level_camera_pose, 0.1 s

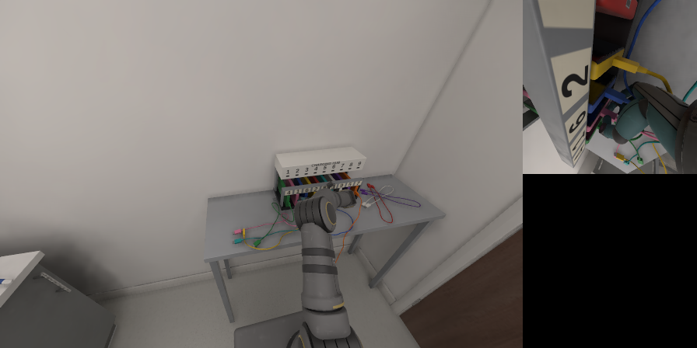R 165 587 585, -93 -1 36, 1 100 5, 3, tips 13 28 91, 15 49 92, 5 38 53. Base. Camera 1503, 0 59 81, 100 0 0
R541647396407499536501600505003t500500500i500500500m500500500 B500500500

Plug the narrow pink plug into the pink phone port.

R541646397407499536501600506000t505524484i506477482
